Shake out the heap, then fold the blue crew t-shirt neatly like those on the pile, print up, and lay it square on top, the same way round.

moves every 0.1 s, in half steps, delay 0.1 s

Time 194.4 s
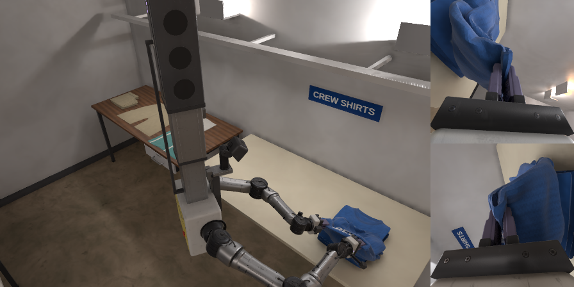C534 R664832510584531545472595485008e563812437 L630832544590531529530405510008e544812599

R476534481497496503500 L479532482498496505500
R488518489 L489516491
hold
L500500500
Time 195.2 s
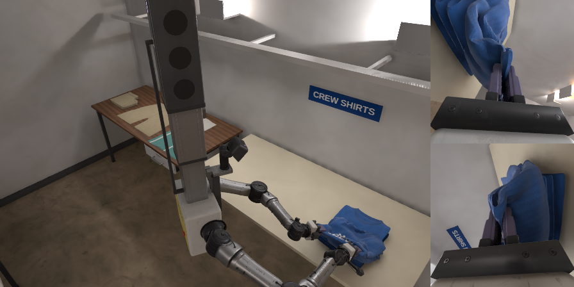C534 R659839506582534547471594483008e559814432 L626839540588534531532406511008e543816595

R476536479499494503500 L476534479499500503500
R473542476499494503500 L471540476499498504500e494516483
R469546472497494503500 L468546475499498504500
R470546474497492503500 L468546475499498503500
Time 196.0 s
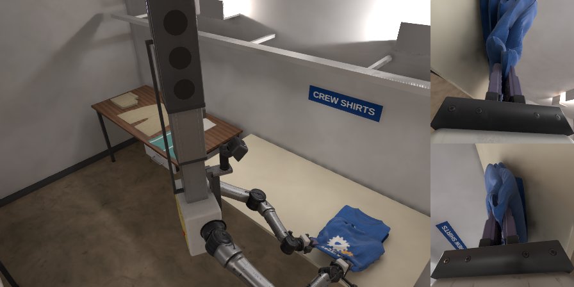C534 R648856496576538553469593478008e551816424 L614856530587538533535407513008e539825588

R478538480499494503500 L475536481
R485526486498496501500 L483524489
R494514494 L492514494
hold
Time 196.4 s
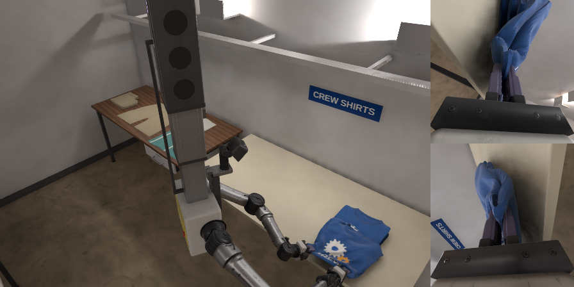C534 R643863492573539556469592476008e548817421 L610863527586539534536408514008e537830585

hold
R500498500
hold
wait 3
R503496501504500494500 L500494500502500493500
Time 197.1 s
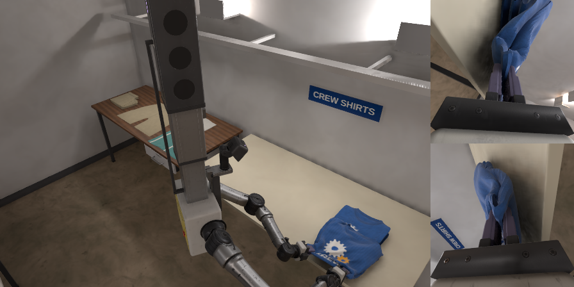C534 R643863492573539556469592476008e547817421 L610863527586539534536408514008e537830584

R503490503510500486500 L500490500506498485500
R502486506516500480500 L503486501509498476500
R504484505519500475500 L503484503511498471500e501492489
R508486504520500472500 L507484508512498468500
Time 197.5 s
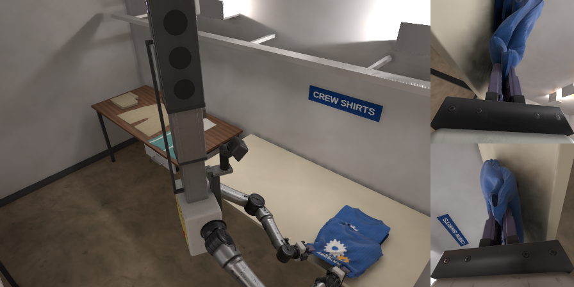C534 R644861493576529558477596483008e544825421 L610861527589529536527404511008e537830583

R512490504519500475500 L510486511513498470500
R522494516515500482500 L520494521510500480500
R535496528511498488500 L531496529504500488500
R540496535506498492500 L537498534502500493500
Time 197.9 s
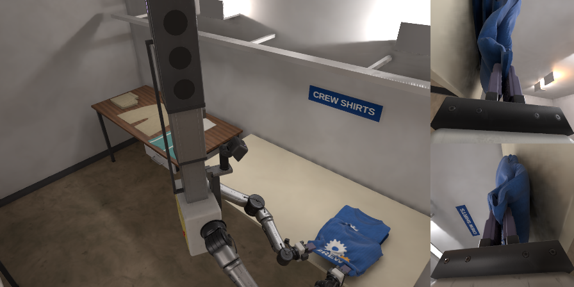C534 R646859495579509561493600495008e540840427 L612859529592508538507400503008e537830582

R534496531502500495500 L533498529502500495500
R518498515 L519500517501500497500
R505500502
hold
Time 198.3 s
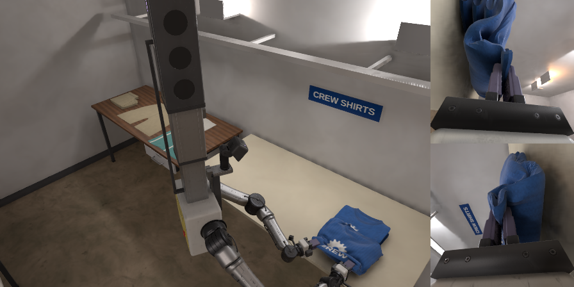C534 R652859501578504562497600498008e545843434 L619859535592503538503400501008e537829583

R500500500
hold
hold
R497506499497500503500 L495506498498502505500
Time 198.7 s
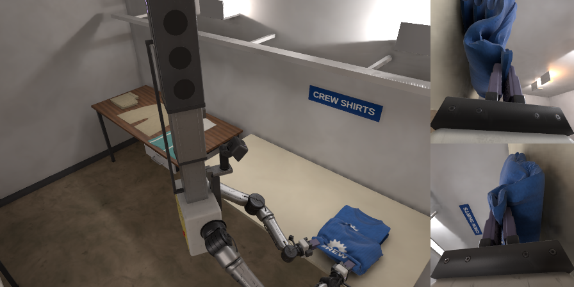C534 R652859501578504562497600498008e545843434 L619859535592504538504400501008e537829583

R494514494492500509500 L491514492496502512500
R490522489488500515500 L488524489493502517500
R487528486484502520500 L485530486491502522500
R484532484483502523500 L484532484490504527500
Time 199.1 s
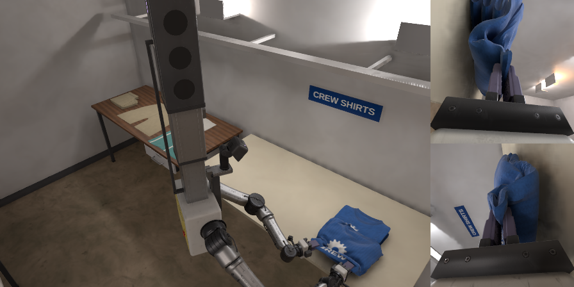C534 R651861500578509562493600494008e546839431 L618861534592510537509400503008e537830584

R484532484483502523500 L484530484490504527500
R487528486485502518500 L485524488491502522500
R490520489489502512500 L489518491493502515500
R495512491494500508500 L494510496496502508500
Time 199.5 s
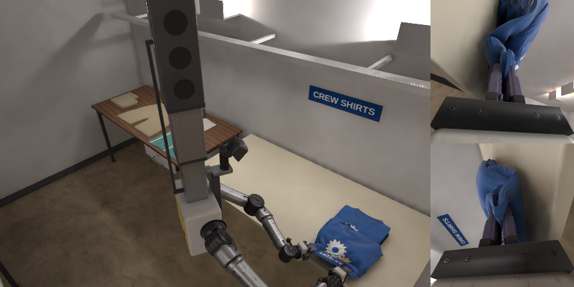C534 R648867497576530558477596482008e548829427 L614868531589531534529405511008e536832585

hold
R502500499 L500500500
hold
hold
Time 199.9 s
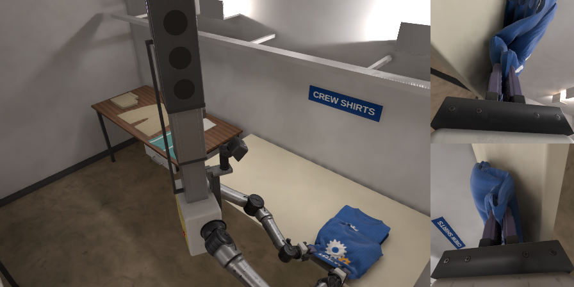C534 R647869496574534558473594480008e549826426 L614869530588534533532406512008e536833585

R500500500498502501522 L498500501500500500522
hold
R502500499500500500500
hold
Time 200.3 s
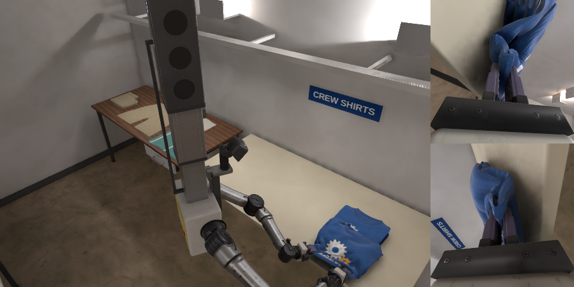C534 R647869496575534557473594479008e549826426 L613869530588534533532406512018e536833585

hold
hold
R497498499 L499500498
R487496492 L487496494
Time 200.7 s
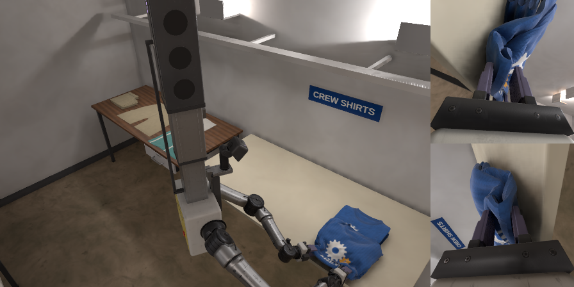C534 R647869496575534557473594479030e549826426 L613869530588534533532406512030e536833585

R475494481 L471494489e504496505
R463492473 L457492485
R460490469 L452490483
R460490469 L452490483
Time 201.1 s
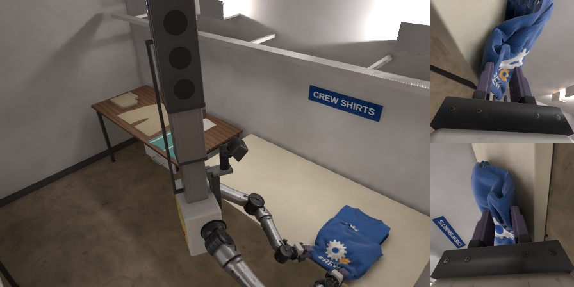C534 R642867492575534557473594479030e545825422 L607867528588534532532406512030e536832586

R462490471 L456490483
R475494481 L473494488
L490498495
hold
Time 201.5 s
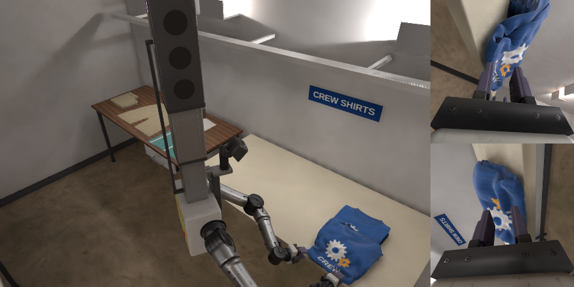C534 R635866486575534557473594479030e538823416 L599866525588534532532406512030e536833587

R503498501
hold
hold
hold
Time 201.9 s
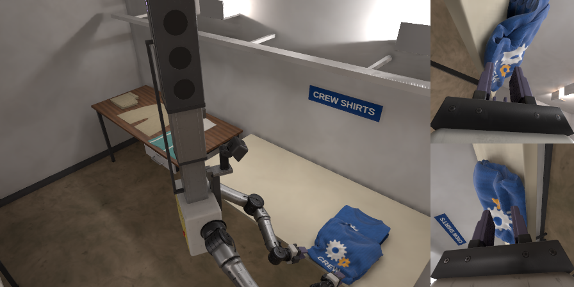C534 R635866487575534557473594479030e538823416 L599866525588534533532406512030e536834587

R500502500
hold
hold
hold
R502476499499502503505 L494482502
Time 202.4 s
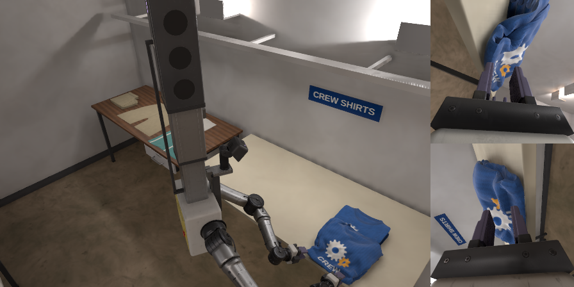C534 R635866487575534557473594479030e538823416 L599866525588534533532406512030e536834587

R506450498496502506513 L489464504499502503500
R513430500494504506500 L487450505499504503500
R516428503494504508519e518432496 L487448505501504502500e513472525
R517430513492506513500e520446504 L486450509501504502500e514470523
